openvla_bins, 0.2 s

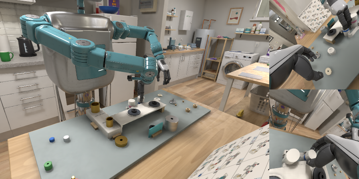R 35 41 798, -5 91 41, -5 -41 91, 31, tips 15 22 125, 24 68 125, 6 69 125. L 177 -55 962, -4 93 37, -51 -34 79, 52, tips 15 -13 124, 24 -80 125, 6 -80 126. Base. Camera 436, 5 -92 -39

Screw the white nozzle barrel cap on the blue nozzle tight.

129 128 128 127 148 137 43 128 128 128 128 128 128 128 127 128 128 128 128 128 128 128 139 128 128 128 128 128 128 128 128 128 128 128 128
